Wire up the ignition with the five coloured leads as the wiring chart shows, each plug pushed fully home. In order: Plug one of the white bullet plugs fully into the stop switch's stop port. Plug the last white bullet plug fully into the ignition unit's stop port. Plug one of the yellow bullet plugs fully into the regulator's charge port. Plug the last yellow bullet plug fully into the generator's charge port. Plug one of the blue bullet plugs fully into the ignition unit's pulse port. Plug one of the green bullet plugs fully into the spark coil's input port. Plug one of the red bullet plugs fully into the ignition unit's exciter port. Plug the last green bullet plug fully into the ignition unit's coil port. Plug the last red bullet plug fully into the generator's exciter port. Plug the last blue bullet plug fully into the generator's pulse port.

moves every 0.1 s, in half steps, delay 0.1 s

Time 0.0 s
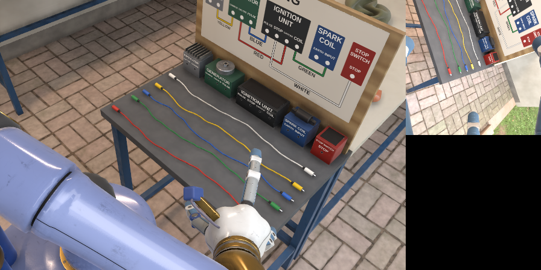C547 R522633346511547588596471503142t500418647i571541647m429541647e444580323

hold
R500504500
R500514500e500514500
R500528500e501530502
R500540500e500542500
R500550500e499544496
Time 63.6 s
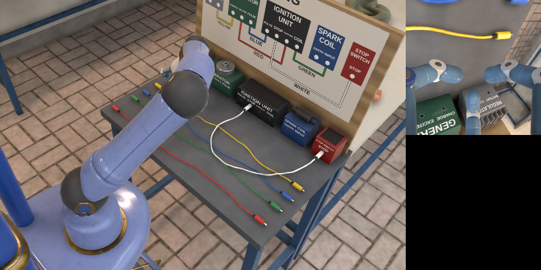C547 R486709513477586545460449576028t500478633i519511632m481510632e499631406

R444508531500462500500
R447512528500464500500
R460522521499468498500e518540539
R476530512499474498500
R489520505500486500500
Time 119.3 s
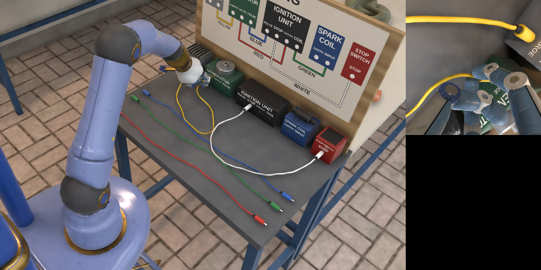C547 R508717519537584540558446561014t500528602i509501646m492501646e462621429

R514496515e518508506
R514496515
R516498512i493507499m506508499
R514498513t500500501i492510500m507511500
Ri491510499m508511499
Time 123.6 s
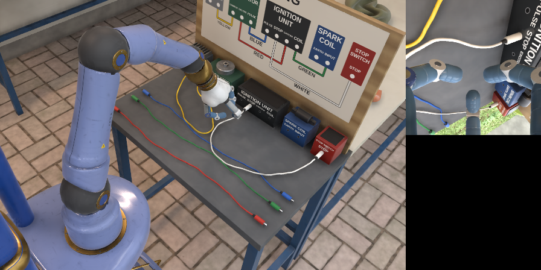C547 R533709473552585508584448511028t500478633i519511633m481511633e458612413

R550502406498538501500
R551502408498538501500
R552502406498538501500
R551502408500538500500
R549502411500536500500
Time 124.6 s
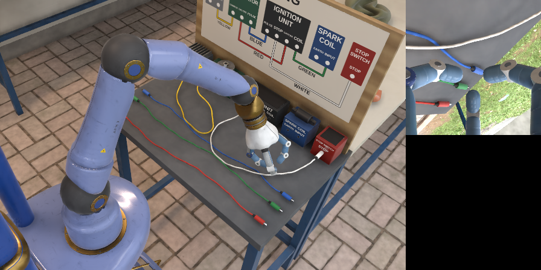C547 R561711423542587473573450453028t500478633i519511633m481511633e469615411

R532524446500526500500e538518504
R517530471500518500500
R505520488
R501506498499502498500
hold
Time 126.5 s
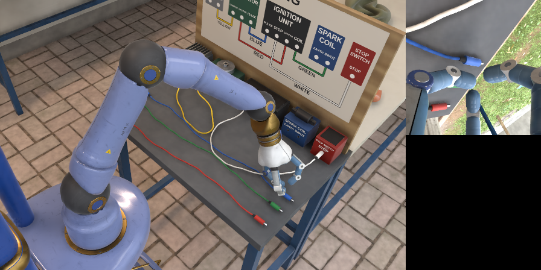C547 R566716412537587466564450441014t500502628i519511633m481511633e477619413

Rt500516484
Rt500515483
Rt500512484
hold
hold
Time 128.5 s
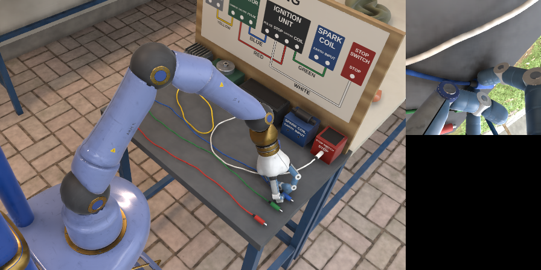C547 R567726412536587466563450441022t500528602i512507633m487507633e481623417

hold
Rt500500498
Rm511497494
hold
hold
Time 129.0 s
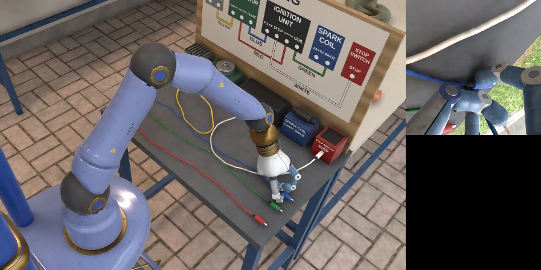C547 R567726412536587466563450441021t500528601i512504632m487505632e481623417

R498486499
R491468496
R472450487
R453440479
R437436471
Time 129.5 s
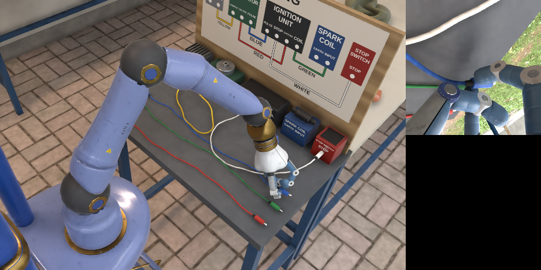C547 R562717410537587466563450441020t500528600i512502632m488504632e474617411

R428438469
R422438471
R421438473
R421436483499502502500
R429438498499500502500
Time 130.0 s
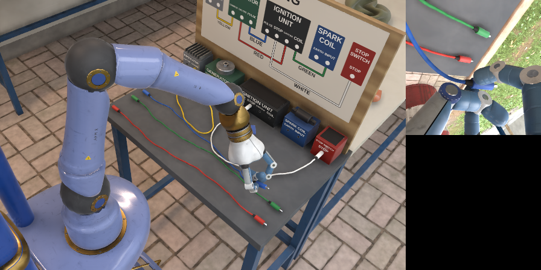C547 R544701403537586466563450441019t500528600i512502631m489504632e457608397

R450450523498492501500
R473464548496482499500
R492478566496472499500
R503486574496468499500
R509492576495464497500
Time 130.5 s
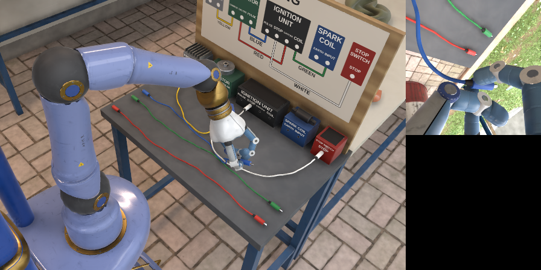C547 R535690415544585472572447455019t500528600i512502631m489504632e446607387

R513496575495464497500
R511502574495464497500
R509506576493462498500
R503510576493462498500
R499516575496464499500
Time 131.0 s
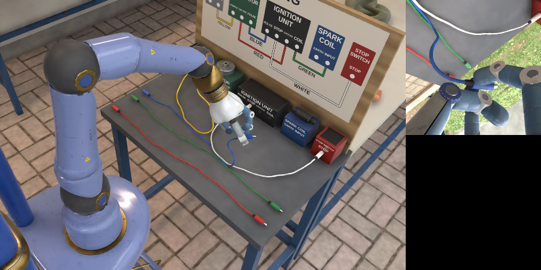C547 R537691434553583482581444482019t500528600i512502631m489504632e449607393

R496522571496464499500
R491526570496462499500
R487528568493464498500
R484530566493464498500
R482536565494464500500
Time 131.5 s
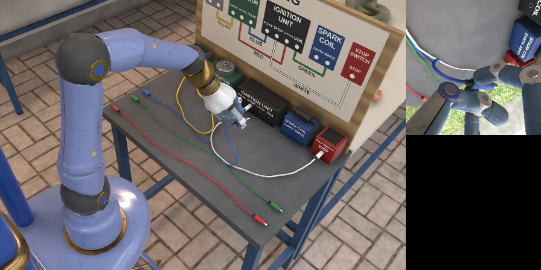C547 R535698454558581496581443513019t500528600i512502631m489504632e452608400

R481538561494464502500
R478540559494464502500
R476540558492464500500
R476540560492464500500
R481540561492464502500
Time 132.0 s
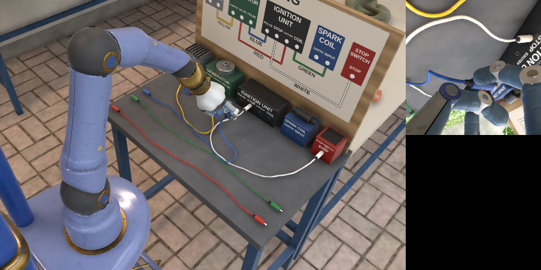C547 R528708471557582509572445543019t500528600i512502631m489504632e455610408

R489540561492464502500
R495540561492464502500
R508538556492466502500
R519532551494472502500
R525526541496484501500
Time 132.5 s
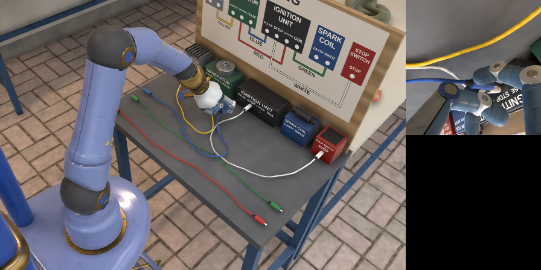C547 R527719487551584520555451568019t500528600i512502631m489504632e460615419

R523518531500494500500
R516508514
hold
R500498500
hold
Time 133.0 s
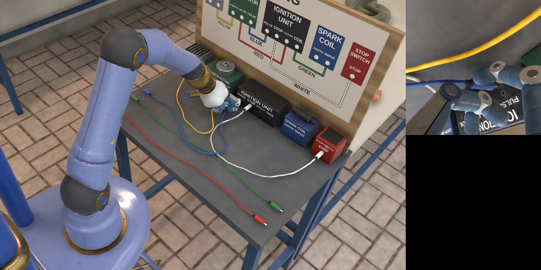C547 R531722492549584521551452571019t500528600i512502631m489504632e465619425

R500500500
hold
R504498501500504500500
R513496503501512498500
R517496504501516498500
R520496507501516498500
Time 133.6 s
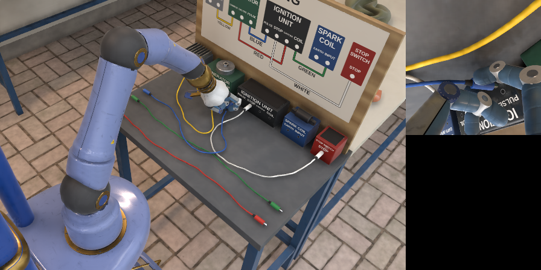C547 R532722493551584520554451569019t500528600i512502631m489504632e465620426

R519496510502512499500
R515496511502506499500
R510498508
R508498506499502498500
R505500505
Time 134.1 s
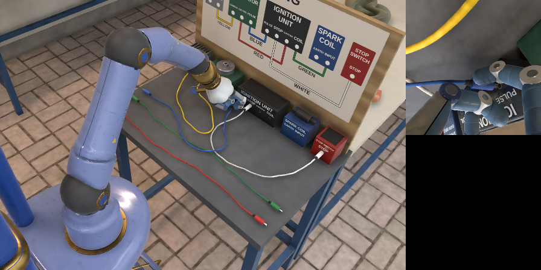C547 R536721495553583516559450563019t500528600i512502631m489504632e467622429

R505500505
R503498503501498498500
R501494504505498495500
R499492504507498494500
R499492504505498495500
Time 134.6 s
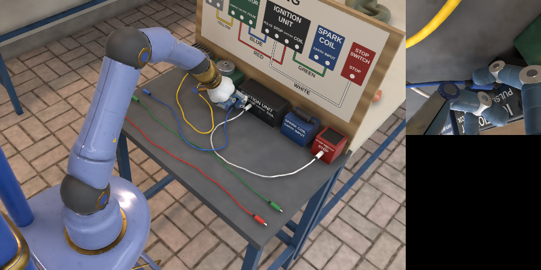C547 R537721496555581518558447562019t500528601i512501631m488503632e466622430

R501494502503498495500
R501496502
hold
hold
R503498503
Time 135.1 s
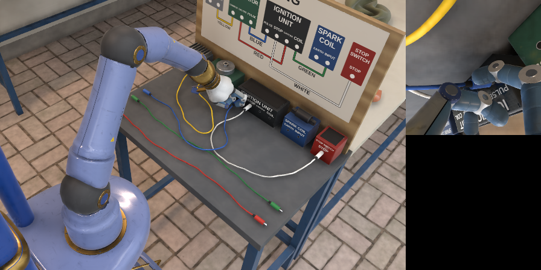C547 R537720496557580520556445562019t500528600i512501631m488503632e464622430

R507496504
R507496504
R508498506
R505500505
hold
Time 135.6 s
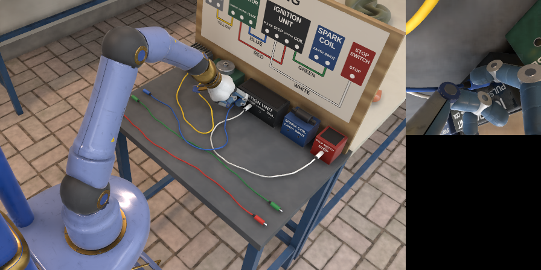C547 R539720497557580520556445562019t500528601i511498630m488501631e465622430

R500500500
R497500497
hold
hold
hold
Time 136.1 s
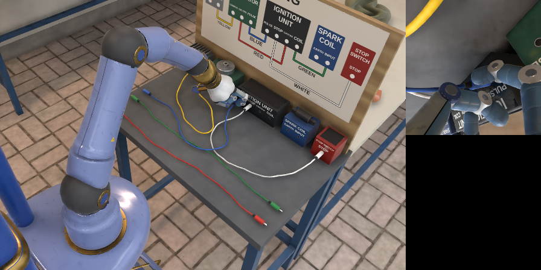C547 R538720497557580520556445562019t500528600i512500630m488503632e465622430

Rt500500501i511507506m490506504
Ri511512508m488510507
Rt500500502i510514508m488511508
Ri500505504m500503504
Ri493497502m507497502
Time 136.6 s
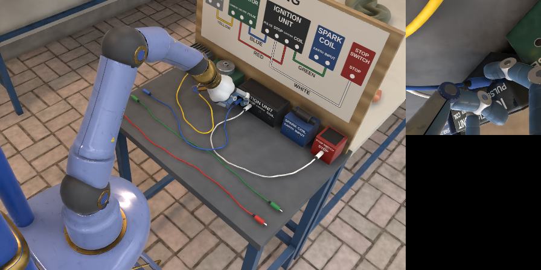C547 R538720497557580520556445562036t500528602i521512638m478512639e465622430

Rt500500498i493495502m507496502
Rt500499497i493496501m507496501
Ri497498502m504498502
Ri498499503m501499503
R500500500i497498502m499500503
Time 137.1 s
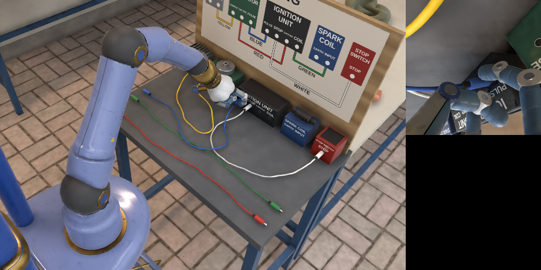C547 R538720497557580520556445562023t500528600i514507642m486508642e465622430

Rt500500501i496499502m497501504
Rt500501502i498500503
Ri501502503m499501502
Rt500501502i507505505
R494498491500494500500i507504502
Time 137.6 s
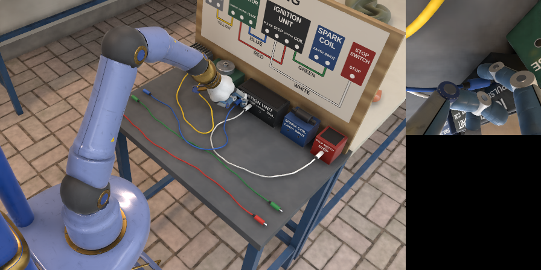C547 R538720497557580520556445562027t500528602i514509647m483509647e465622430

R485494481498486501500i503502500
R482488478497482503500i500499498
R483488482497482505500
R489492488
R495496495498496501500
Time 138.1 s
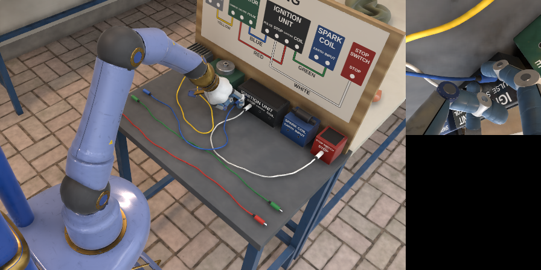C547 R534717492553581526548447569029t500529603i517509647m484509647e464618423

hold
R500500500
Ri495497500m505497500
Ri491495499m509495499
Ri490495498m510495498
Ri491495498m509495498
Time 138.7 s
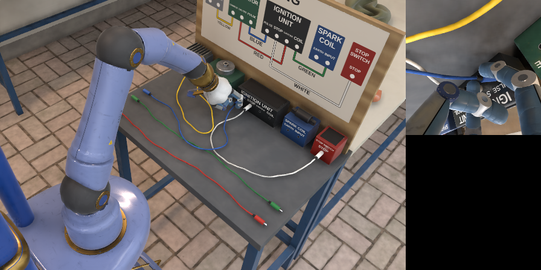C547 R534717492553581525548447570023t500529603i513507647m487507647e464618422

Ri491495497m508495497
Ri488494495m512493495
Ri485494492m514493492
Ri483494490m516494490
Rt500499498i482496490m517495490
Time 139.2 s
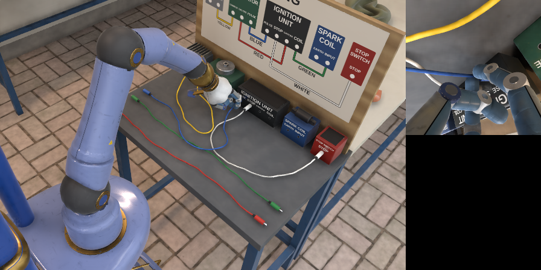C547 R534717493553581525548447570015t500529603i508503647m492503647e464618423

Rt500499497i481497490m518497490
hold
hold
R506498509
R513498517
R515498519
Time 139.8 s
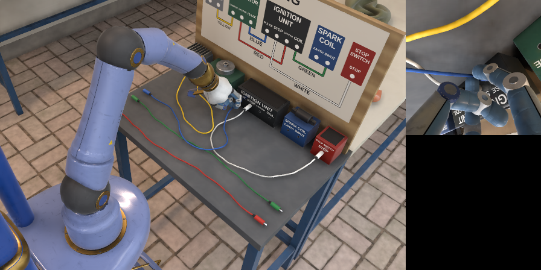C547 R535717493553581525548447570014t500528600i508502646m492502646e464618423

R515496517t500501502i496504498m506504498
R514496515t500501503i494509499m510510498
R514498515i493511499m510509497
Rt500499498m511509497
R509500510m512508497
